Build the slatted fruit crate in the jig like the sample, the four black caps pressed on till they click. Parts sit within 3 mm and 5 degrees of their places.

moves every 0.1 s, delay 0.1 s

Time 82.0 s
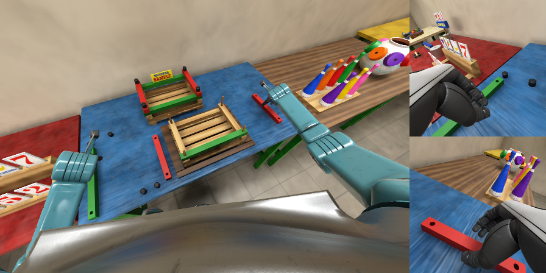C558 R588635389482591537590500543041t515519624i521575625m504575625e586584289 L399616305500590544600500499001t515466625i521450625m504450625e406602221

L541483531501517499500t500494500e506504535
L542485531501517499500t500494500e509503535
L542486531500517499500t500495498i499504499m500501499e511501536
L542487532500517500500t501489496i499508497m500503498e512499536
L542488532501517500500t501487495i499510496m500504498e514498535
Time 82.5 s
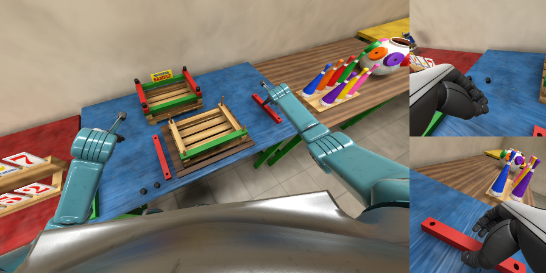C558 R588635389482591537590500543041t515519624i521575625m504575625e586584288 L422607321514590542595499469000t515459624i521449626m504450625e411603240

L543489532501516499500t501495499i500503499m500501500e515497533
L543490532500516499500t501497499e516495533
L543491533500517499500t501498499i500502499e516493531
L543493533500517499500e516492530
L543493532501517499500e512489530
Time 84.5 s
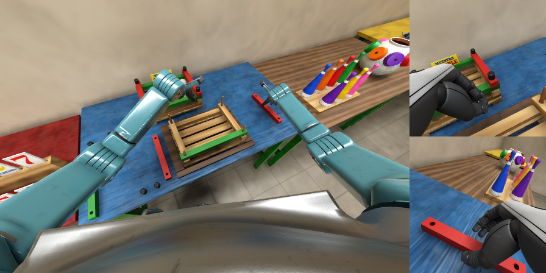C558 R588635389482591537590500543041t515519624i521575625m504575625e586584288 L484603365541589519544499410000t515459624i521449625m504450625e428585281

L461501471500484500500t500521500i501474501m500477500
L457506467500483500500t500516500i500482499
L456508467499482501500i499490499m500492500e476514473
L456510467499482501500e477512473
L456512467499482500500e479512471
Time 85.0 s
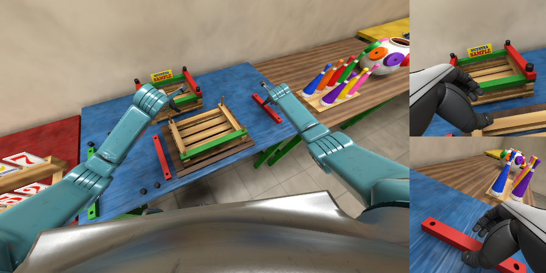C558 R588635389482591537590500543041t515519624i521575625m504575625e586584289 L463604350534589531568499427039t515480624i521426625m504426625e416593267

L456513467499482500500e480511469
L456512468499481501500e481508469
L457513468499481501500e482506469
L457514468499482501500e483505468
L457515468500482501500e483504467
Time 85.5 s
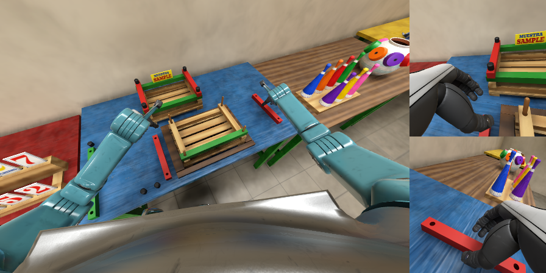C558 R588635389482591537590500543041t515519624i521575625m504575625e586584289 L439611333522589539589499454040t515481624i521426625m504426625e405598250

L457515468500481501500e484502467
L457515468499481500500
L458514469499482500500
L458515469499482501500
L458516469499482501500e488495469
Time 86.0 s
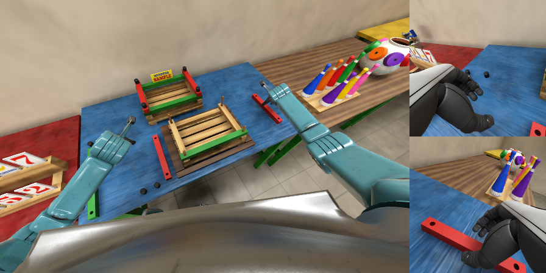C558 R588635389482591537590500543041t515519624i521575625m504575625e586584288 L415619316507590544599499486040t515481624i521426625m504426625e398598232

L458516469499482501500e488493470
L458516469500482501500e490493471
L458517469500482500500e493493472
L459518470499482500500e495493475
L462518472499483501500e498494479
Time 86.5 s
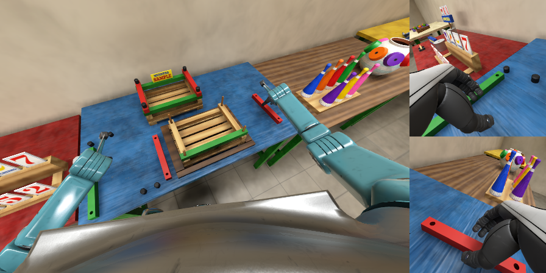C558 R588635389482591537590500543041t515519624i521575625m504575625e586584288 L391627300492590543598499519040t515481624i521426625m504426625e392593216

L466517475499484501500e500496483
L475514482500488500500e501498489
L485510489500493500500
L493505495
hold
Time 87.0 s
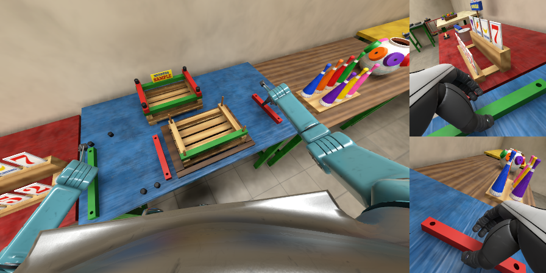C558 R588635389482591537590500543041t515519624i521575625m504575625e586584288 L377635290483590540592499540040t515481624i521426625m504426625e392592210

L500501500500499500500
hold
L501500500
L501501500t500497500i500502500m500502500
L501511500499500501500t500496500
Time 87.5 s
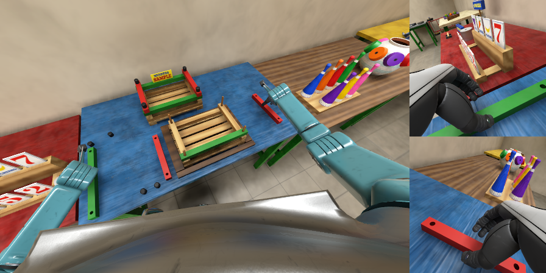C558 R588635389482591537590500543041t515519624i521575625m504575625e586584288 L377635290483590540591500541040t515481624i521426625m504426625e393593210

L501521500t500498500
L501523500t500495499i500503499m500502499
L501519500t500498500i500503500m500503500
L500511500t500497500i500504500m500505500
Lt500498501i500503501
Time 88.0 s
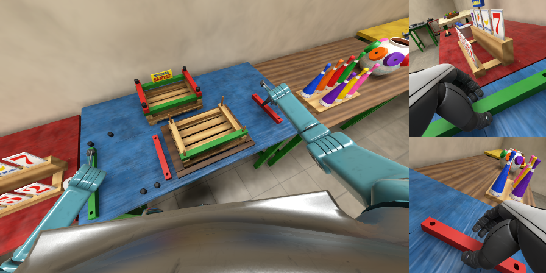C558 R588635389482591537590500543041t515519624i521575625m504575625e586584288 L377645290482590539591501541031t515476624i521430625m504429625e396595211

Lt500497500i500504500m500505500
Lt500496500i500505500m500505500
Lt500495500i500506500m500505500
Lt500501500i500505500m499500500
Lt500497499i500502499m500501499
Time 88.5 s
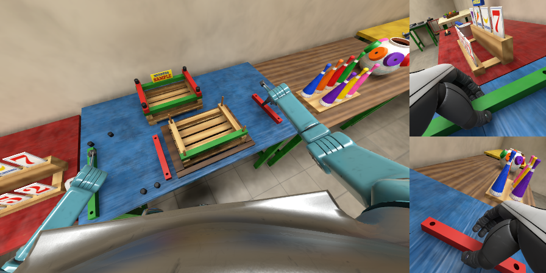C558 R588635389482591537590500543041t515519624i521575625m504575625e586584288 L377645290482590539591501541023t515474625i521435626m504435626e396595211

Lt501490497i500504498m500503498
L500499500t501483495i499507497m500505498
L501487500500502500500i499509497e492494498
L503473502500505500500m500505498e487490498
L511463508500510500500e486490501
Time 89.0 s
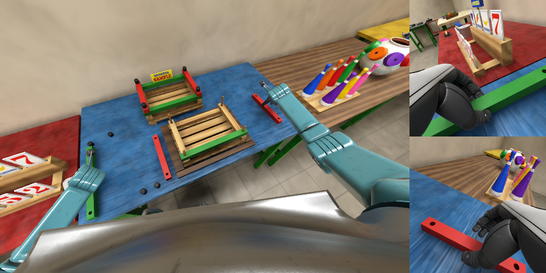C558 R588635389482591537590500543041t515519624i521575625m504575625e586584288 L378639290483590540593501537021t515472624i521436625m504436625e393593210

L520460515500514500500e488492506
L528462521500516500500e491496515
L533467525500517500500
L538472527500517500500
L540476529500517500500
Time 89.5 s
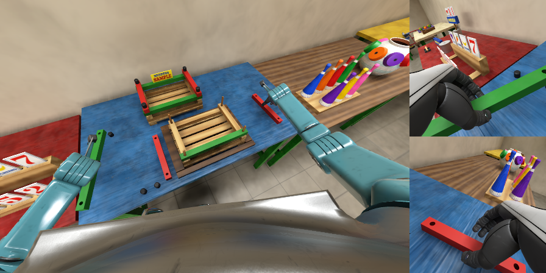C558 R588635389482591537590500543041t515519624i521575625m504575625e586584289 L394621301495590543600501510021t515472624i521436625m504436625e390592219

L540479530501517500500e506507534
L540481530501516499500e508506535
L541483530500516499500e512506536
L542485531500517500500e515505536
L542487531500517500500e516504535
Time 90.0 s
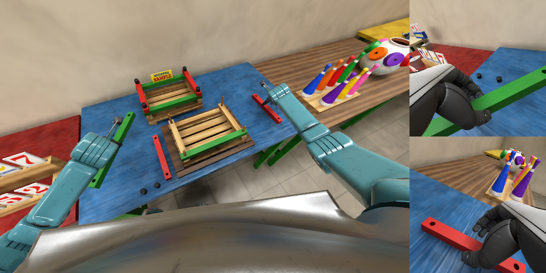C558 R588635389482591537590500543041t515519624i521575625m504575625e586584288 L417611317508590543598501479021t515472624i521436625m504436625e396596238

L542488531501517500500e517502534
L543489532501517499500e518500533
L543489532501517499500e519498533
L543490532500516500500e519497532
L543492532500516500500e520495531
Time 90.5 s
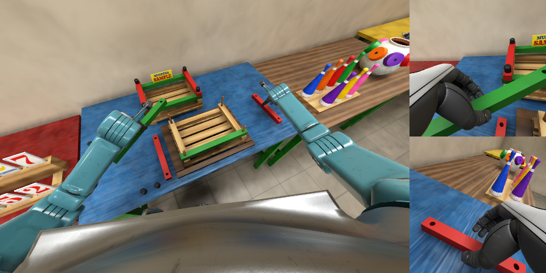C558 R588635389482591537590500543041t515519624i521575625m504575625e586584288 L441605334521590538587501450021t515472624i521436625m504436625e407595257

L543493532500517499500e520494528
L543494532501517499500e520493527
L543495532501517499500e520491526
L543496532501516499500e521489525
L543497532501516500500
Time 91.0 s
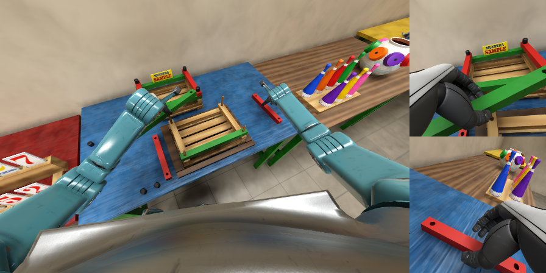C558 R588635389482591537590500543041t515519624i521575625m504575625e586584288 L465602351532590530567501426021t515472624i521436625m504436625e418591271

L543500532500516500500
L543503532500517499500
L541506531501516499500
L532512524501513499500
L521515516500509499500
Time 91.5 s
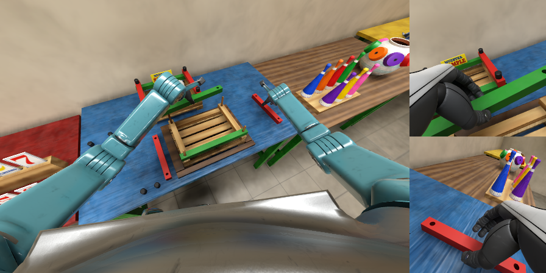C558 R588635389482591537590500543041t515519624i521575625m504575625e586584288 L487604366539590520543502410021t515472624i521436625m504436625e431584282

L510512508500505499500
hold
hold
hold
L499502499500499501500
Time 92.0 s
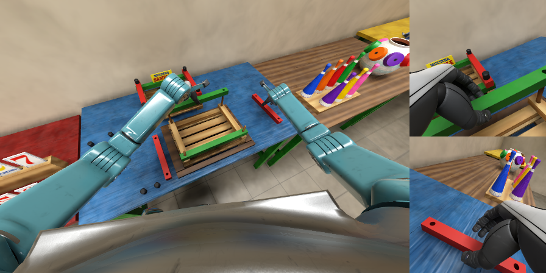C558 R588635389482591537590500543041t515519624i521575625m504575625e586584289 L490607368540590518539501408021t515472624i521436625m504436625e433584283

L500504499
L501506499500500501500
L501507499500500501500
L500507499
L500507500
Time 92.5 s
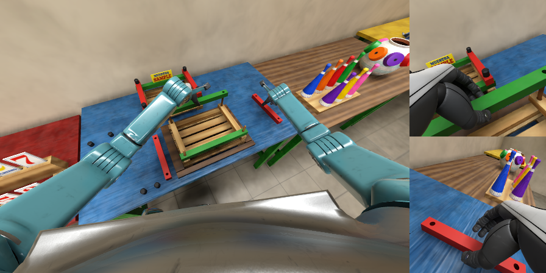C558 R588635389482591537590500543041t515519624i521575625m504575625e586584288 L490611368539590519540502408021t515472624i521436625m504436625e433584282

L500508500e498500500
L500507500
L499504500
hold
hold
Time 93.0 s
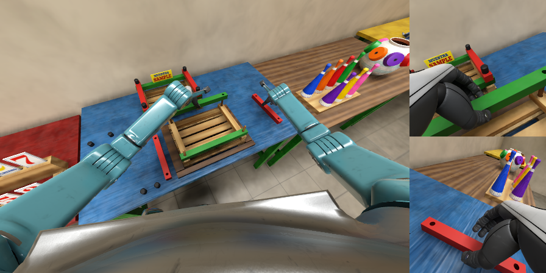C558 R588635389482591537590500543041t515519624i521575625m504575625e586584288 L490613368539590519540502408021t515472624i521436625m504436625e433585282

hold
R504503504501501500500t500502500i500499500 L499507501t500486496
R508508506t500507499i500496499m500498499 L499514502
R506515505t500502500i500499500m500499500 L499522501
R502520502t500507499i500496500m500497500 L499526500
R500520500t500498501i500500501m500499501 L499524500
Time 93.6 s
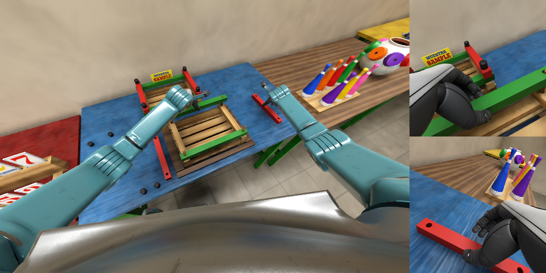C558 R590640391482591538590500543035t515523624i521573625m504573625e583583291 L490620368539590519540502408021t515472624i521436625m504436625e434587280

R499515500t500502500i500498500m500499500 L500518499t500489497i500507498m500504499
R499508500t500507499i500495499m500497499 L500509499500500501500t500496500i500502500m500501500
Rt500504500i500494500m500495500 Lt500501500i500499500m500499500
R500500500t500503500 Lt500501500i500499500m500499500
Rt500497501i500501501m500496501 Lt500502500i500498500m500498500
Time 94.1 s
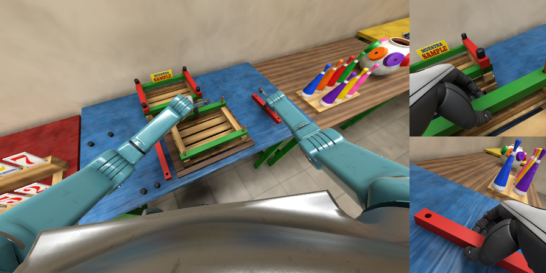C558 R590645391482591538591500542025t515528624i521567625m504569625e581583291 L490626368538591519540502408024t515474624i521435625m504435625e435588279

Ri500502500m500495500 Lt500502500i500498500m500498500
Rm500495500 Lt500505500i500495500m500495500
Rt500503499i500496499m500499499 Lt500504500i500495500m500495500
Rt500510498i500491499m500499499
R500498500t501516496i500488497m500497498 L500497500
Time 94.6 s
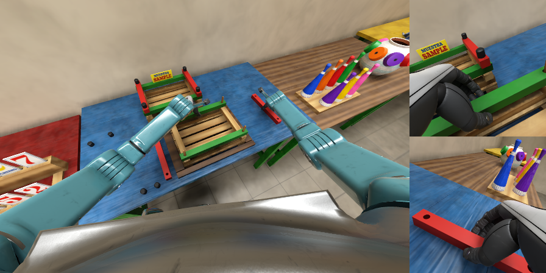C558 R590645391482591538591500542025t515526624i521566625m504565625e581583291 L490627368538591519540502408034t515478624i521429625m504429625e435588279

R499487500t501515496i500490497m500495498 L499485501500502501500i500499500
R497474498t501515496i500490497m500494498 L496470502500505502500m501499500
R488464492e517500491 L489456503501510503500e479484512
R478459487500501500500e516501490 L482450503501515505500e471479514
R469461482t502515496 L479447501501518506500e469477514
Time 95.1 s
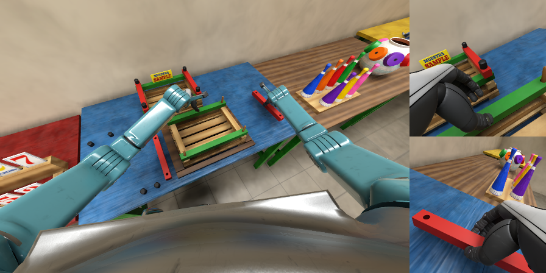C558 R586633389482591538591500542021t515528624i522564625m504565625e587584288 L486612369536592516530504405036t515479624i521428625m504428625e427582283

R463466479 L477448498501519506500t500502500i500497500m500498500e470476511
R460470477499500501500 L476449493502519506500e469476508
R458473476 L475451489502518506500i500498500
R456477475499501501500 L473455483501518506500
R455479475 L471458478501518507500
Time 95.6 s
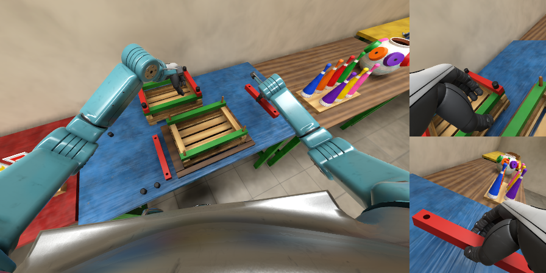C558 R566616377482591538591501541021t515528624i522564625m504565625e585587285 L473585365529595507495509401040t515480624i521425625m504426625e411569287

R455481475 L471468469502518507500
R454482474e479504504 L471478462502518507500
R454485474e477504505 L473494457502518508500
R455488475500501501500e474505504 L475508455502517509500
R463496480e477505502 L480522456502517509500
